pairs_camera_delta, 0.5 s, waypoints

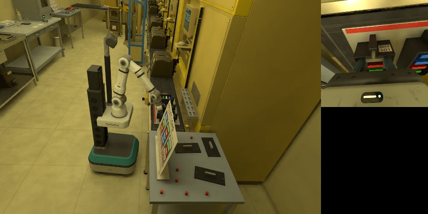R 17 70 1733, 27 78 56, -6 -57 82, 50. Base. Camera 1048, 10 -82 -56

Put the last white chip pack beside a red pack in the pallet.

position x=+0 y=+0 z=+0 grip=+15 | base forward=+0 left=+0 turn_left=+0.0
